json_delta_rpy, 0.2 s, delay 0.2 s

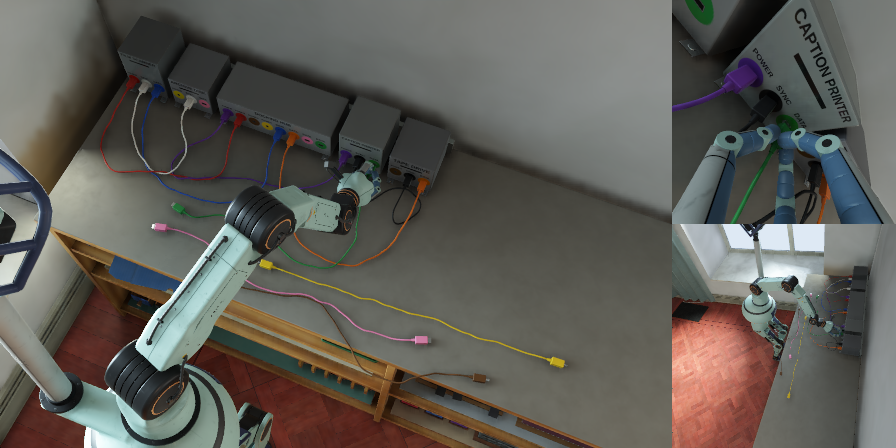R 704 -203 877, 87 -6 -49, 18 -89 42, 4, tips 0 -13 146, 0 1 140, -13 10 147. Base. Camera -206 -454 2512, 41 15 -90, 36 -93 0

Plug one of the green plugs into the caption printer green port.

{"arm": {"position": {"x": 3.9, "y": -0.1, "z": -0.5}, "grip": 0.18}}
